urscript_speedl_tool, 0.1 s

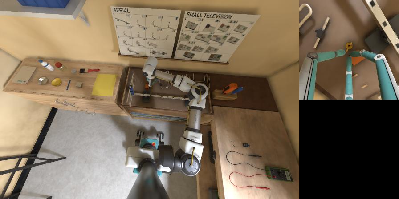R 11 861 495, 0 100 0, -97 0 -25, 11, tips 0 -18 200, 8 5 200, -7 4 199. Base. Camera 934, 0 93 36, 100 0 0

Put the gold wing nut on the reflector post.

speedl(in_tool([0.000, 0.000, 0.000, 0.00, 0.00, 0.00]), a=5)
rq_move(241)
set_thumb([0.000, 0.000, 0.000])
set_index([0.000, 0.000, 0.000])
set_middle([0.000, 0.000, 0.000])
set_base([0.000, 0.000, 0.00])
